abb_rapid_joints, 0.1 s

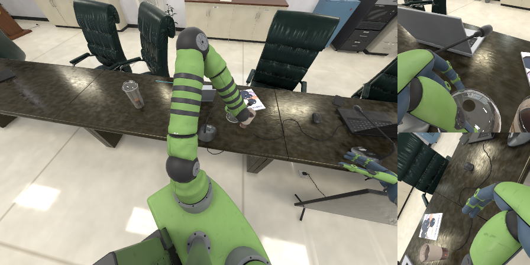R joints 2 16 -2 124 83 32 -35, 580 -94 1125, -1 95 -30, 91 -11 -40, 118, tips 15 -28 141, 23 110 144, 6 110 144. L joints 34 29 26 133 67 -65 6, 549 424 915, 49 4 -87, 9 -100 0, 58, tips 15 12 144, 15 -89 144, 7 -34 76. Torso joints 493. Camera 13 59 1595, 32 46 -83, 83 -56 0
T_ROB_R: MoveAbsJ [1.7,15.9,-2.2,123.5,83.3,32.1,-35.4], vmax, fine, tool0;
T_ROB_R: g_MoveTo 118.1;
T_ROB_R: Set_thumb [15.1,-27.7,140.8];
T_ROB_R: Set_index [23.2,110.2,143.8];
T_ROB_R: Set_middle [6.2,110.4,143.8];
T_ROB_L: MoveAbsJ [33.9,28.9,26.0,132.8,66.6,-65.1,6.2], vmax, fine, tool0;
T_ROB_L: g_MoveTo 58.1;
T_ROB_L: Set_thumb [15.3,11.8,143.9];
T_ROB_L: Set_index [15.3,-88.7,143.8];
T_ROB_L: Set_middle [6.5,-33.9,76.1];
Set_torso [493.2];

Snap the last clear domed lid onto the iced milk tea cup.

T_ROB_R: MoveAbsJ [1.7,16.0,-2.2,123.5,83.4,32.0,-35.4], vmax, fine, tool0;
T_ROB_L: MoveAbsJ [31.6,26.1,29.0,132.2,70.1,-63.9,0.4], vmax, fine, tool0;
T_ROB_L: g_MoveTo 54.9;
T_ROB_L: Set_thumb [15.3,10.2,144.5];
T_ROB_L: Set_index [15.3,-85.8,143.7];
T_ROB_L: Set_middle [6.5,-33.9,76.0];
